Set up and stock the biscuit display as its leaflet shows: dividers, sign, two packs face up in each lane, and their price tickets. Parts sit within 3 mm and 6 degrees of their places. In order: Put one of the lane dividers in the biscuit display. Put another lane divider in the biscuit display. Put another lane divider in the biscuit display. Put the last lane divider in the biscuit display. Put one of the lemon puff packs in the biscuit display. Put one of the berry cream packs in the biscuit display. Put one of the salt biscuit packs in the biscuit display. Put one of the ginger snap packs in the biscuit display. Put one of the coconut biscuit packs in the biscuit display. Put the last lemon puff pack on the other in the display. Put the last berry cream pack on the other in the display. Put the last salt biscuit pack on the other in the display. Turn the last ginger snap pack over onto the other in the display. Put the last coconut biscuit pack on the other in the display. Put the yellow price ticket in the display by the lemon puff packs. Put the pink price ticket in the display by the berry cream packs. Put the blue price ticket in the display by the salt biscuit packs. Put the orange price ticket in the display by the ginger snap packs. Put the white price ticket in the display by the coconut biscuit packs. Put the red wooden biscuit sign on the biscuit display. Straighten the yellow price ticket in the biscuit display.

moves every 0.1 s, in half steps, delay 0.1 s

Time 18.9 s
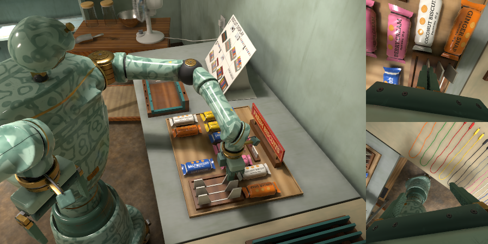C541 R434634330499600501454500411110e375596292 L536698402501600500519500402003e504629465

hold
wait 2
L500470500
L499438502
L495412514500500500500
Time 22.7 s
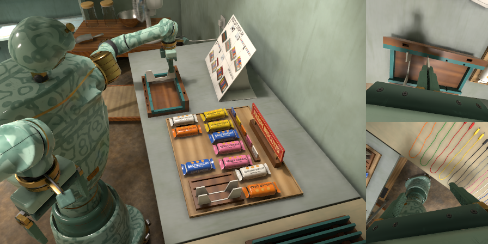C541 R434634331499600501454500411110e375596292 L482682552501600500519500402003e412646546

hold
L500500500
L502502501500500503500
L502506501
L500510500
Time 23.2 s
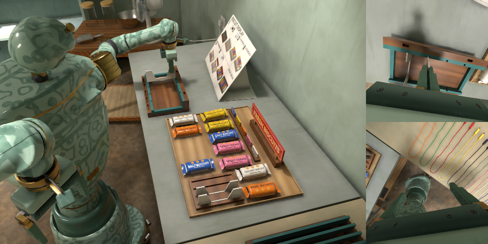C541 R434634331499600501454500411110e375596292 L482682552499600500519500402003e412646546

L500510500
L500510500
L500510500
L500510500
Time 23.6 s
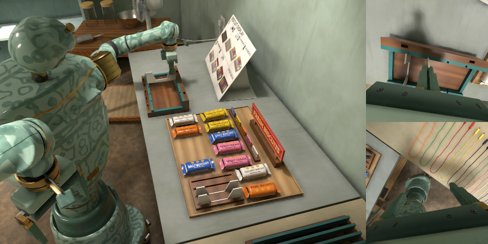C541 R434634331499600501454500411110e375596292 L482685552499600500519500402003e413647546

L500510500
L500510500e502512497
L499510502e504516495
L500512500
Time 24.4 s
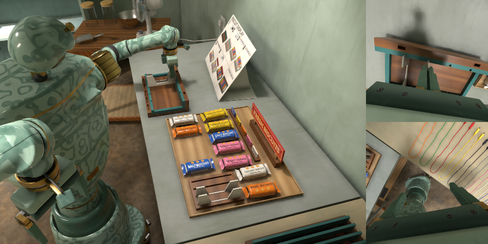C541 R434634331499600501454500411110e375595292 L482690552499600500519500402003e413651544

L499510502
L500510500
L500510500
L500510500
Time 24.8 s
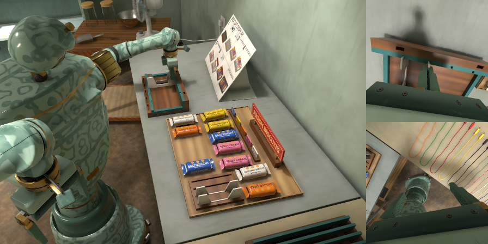C541 R434634331499600501454500411110e375595292 L482692552499600500519500402003e413653544

L498510499
L497510500
L499510502e502516494
L500510500
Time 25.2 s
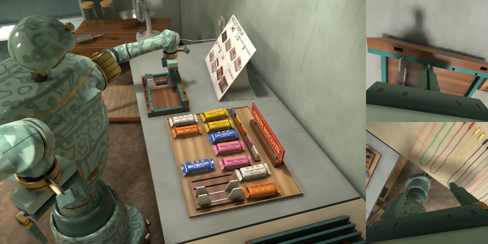C541 R434634331499600501454500411110e375595292 L482695553499600500519500402003e413654543

L500510500
hold
hold
hold
L500502500500500500511
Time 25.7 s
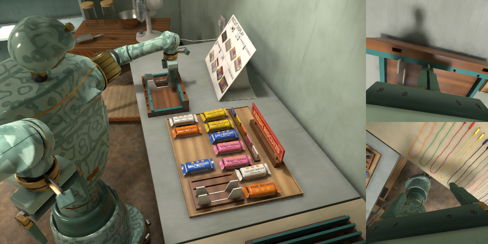C541 R434634330499600501454500411110e375596292 L482696552499600500519500402003e413657542

hold
hold
hold
hold
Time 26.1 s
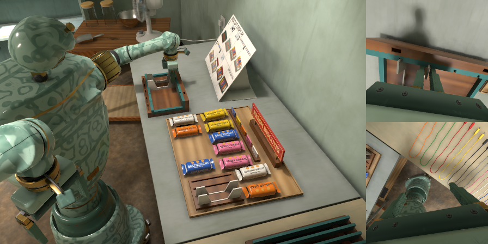C541 R434634331499600501454500411110e375596292 L482696552499600500519500402014e413657542

hold
L499484502
L499454502
L504432485e504444521
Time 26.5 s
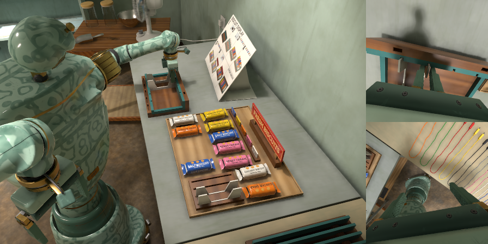C541 R434634331499600501454500411110e375596292 L482694553499600500519500402014e413656542

L512428457e514440521
L523444430e524448518
L531468408e536460515
L535490396e549470512
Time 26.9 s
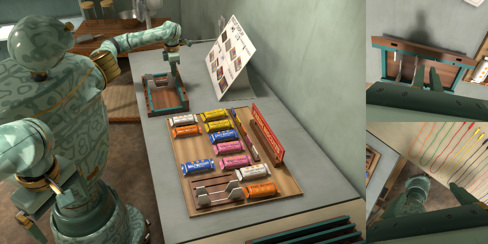C541 R434634331499600501454500411110e375595292 L486680542500600501519501402014e415644547

L536500395e558476509
L535502394497500500500e565478506
L535502394e576478502
L536502392e587476497
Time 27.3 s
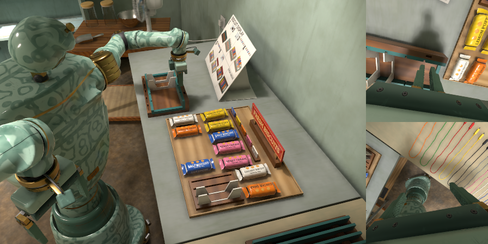C541 R434634331499600501454500411110e375596292 L494680519499600501519501402014e427638549

L535502394e591476488
L536502392e596474479
L536502392e600476470
L536502392
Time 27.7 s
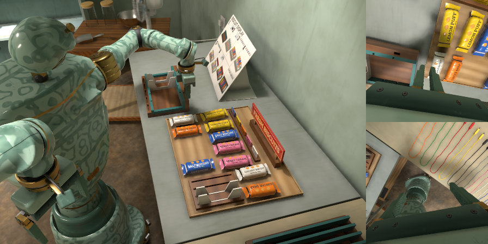C541 R434634331499600501454500411110e375596292 L502681496499600501519501402014e447632546

L537502393
L537502393
L536502392
L536500392
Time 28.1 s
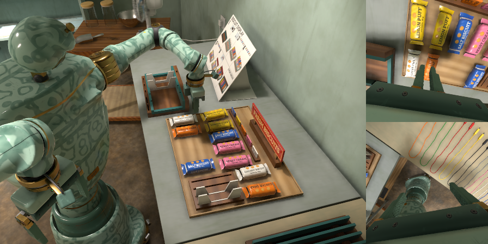C541 R434634331499600501454500411110e375596292 L510681473499600501519501402014e470626536

L536500395
L537500393e573478415
L537502393e565478409
L537502393498500499500e559480402
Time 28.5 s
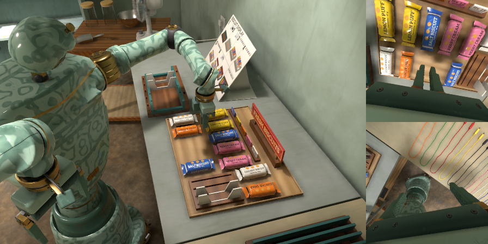C541 R434634331499600501454500411110e375596292 L518682450499600501519501402014e488621518

L536500395e550488400
L537500393
L537500393497500498500
L539500394
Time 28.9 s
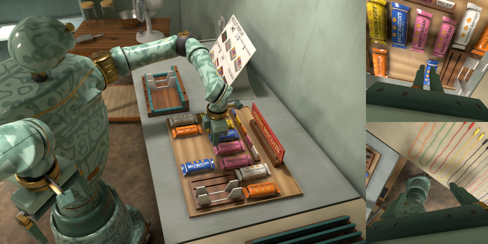C541 R434634330499600501454500411110e375596292 L526682427499600501519501402014e500618496

L539502394
L537506398
L536510402
L530516420
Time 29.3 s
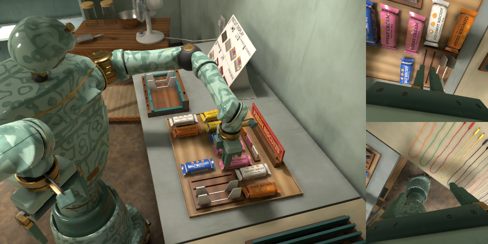C541 R434634330499600501454500411110e375595292 L533684404499600500519501402014e504619472

L520524447
L513520472
L507508490
hold
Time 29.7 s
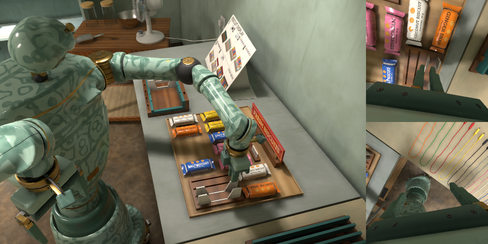C541 R434634330499600501454500411110e375596292 L537688394499600500520500402014e503623457

hold
hold
hold
L502516501501500498500
L502532501
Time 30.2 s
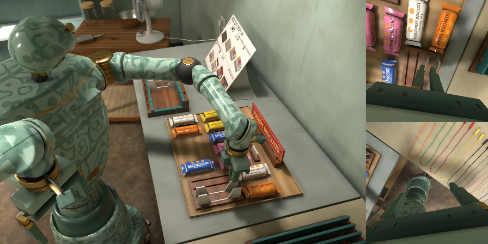C541 R434634330499600501454500411110e375596292 L537688394500600500519500402014e503624457

L502538501
L502534501
L499526502
L497518500
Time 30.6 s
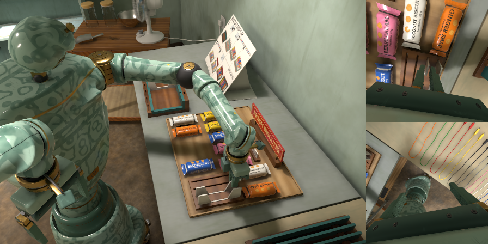C541 R434634330499600501454500411110e375596292 L538696394500600501520501402014e503628456

hold
hold
L500498500
hold
L500498500500500500486
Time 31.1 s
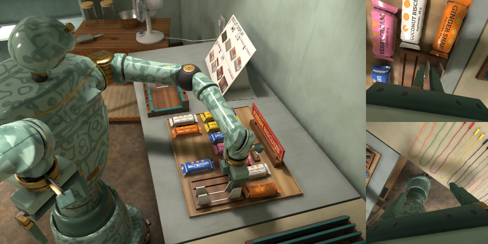C541 R434634330499600501454500411110e375596292 L538698394501600501519501402014e503629456

hold
hold
hold
hold
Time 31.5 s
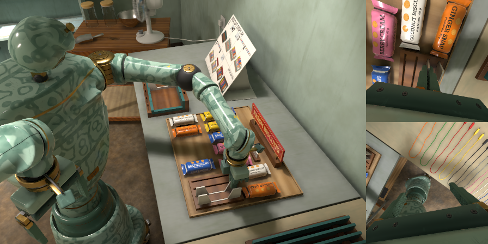C541 R434634330499600501454500411110e375596292 L538698394500600501519501402003e503629456

hold
L497470500
L498440503
L496418512
L494410525
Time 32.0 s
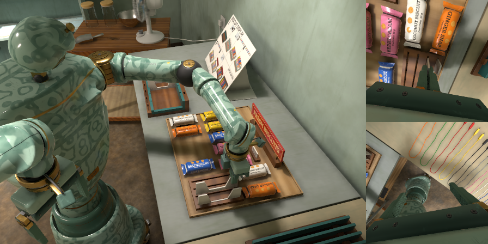C541 R434634330499600501454500411110e375596292 L537690394501600500519500402003e503626457

L488426556
L482452584
L479474602
L475490606
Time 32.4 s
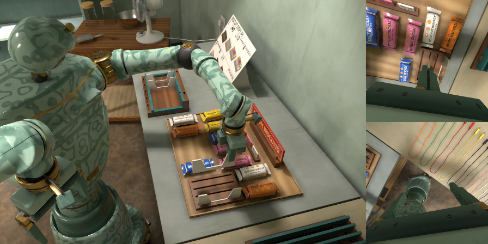C541 R434634330499600501454501411110e375596292 L535676408502600500519500402003e504617471

L474498608
L475500606
L477500608
L477500608
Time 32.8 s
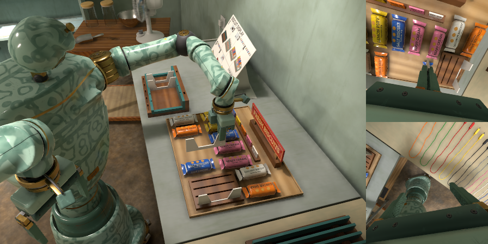C541 R434634330499600501454501411110e375596292 L529675430501600500519500402003e500616494

L476500609
L474500608
L472502604
L471502606
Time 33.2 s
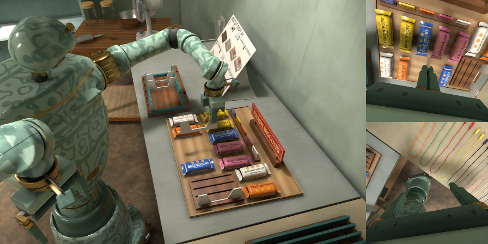C541 R434634331499600501454501411110e375596292 L524675453501600500519500402003e491618515

L468500606
L467500605
L465500604
L462500604
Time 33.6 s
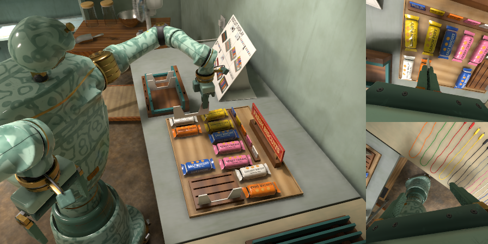C541 R434634331499600501454501411110e375596292 L517675476501600500519500402003e476623532

L459500602
L457502600e408534543
L453502600e409536535
L449500599502500501500e407536528
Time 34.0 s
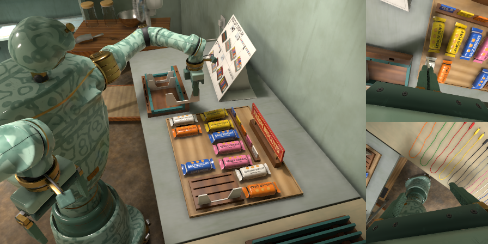C541 R434634331499600501454501411110e375596292 L508675497501600500519499402003e457630543

L448500596e406530522
L447500595e406530515
L445502594e412526507
L445504594e414528501
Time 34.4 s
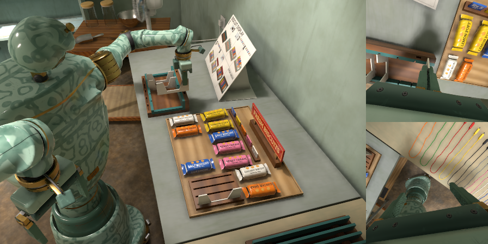C541 R434634331499600501454500411110e375596292 L497675518501600499519499402003e436637548

L446510589
L453516580e432516494
L468524556e452512494
L480530533
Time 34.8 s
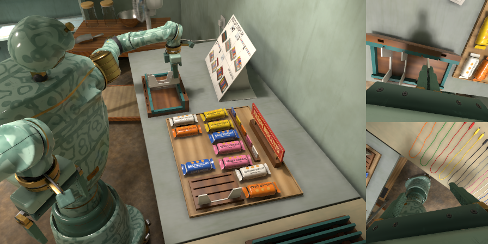C541 R434634331499600501454500411110e375595292 L487678535500600499519499402003e419642547

L492520514
hold
L497500500
hold
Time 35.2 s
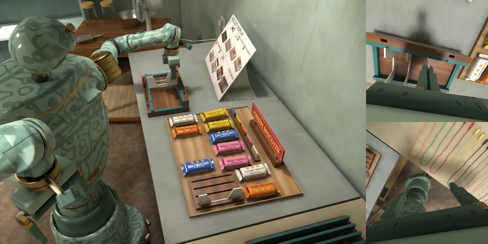C541 R434634331499600501454500411110e375596292 L485682538500600500519500402003e416645547

hold
L502500501
L502504501501500498500
L503508500
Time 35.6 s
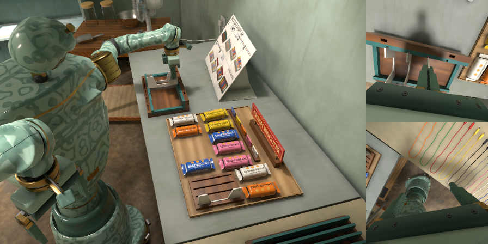C541 R434634331499600501454500411110e375596292 L485682538500600500519500402003e416645547

L500508500
L500510500
L500510500
L500510500
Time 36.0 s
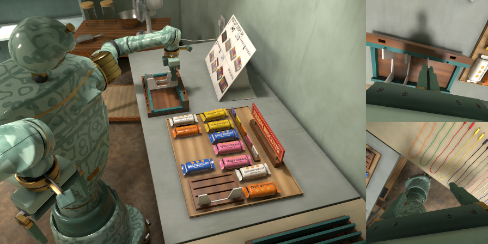C541 R434634331499600501454500411110e375596292 L485684538500600500519500402003e415646546

L500510500
L500512500
L500510500
L500510500
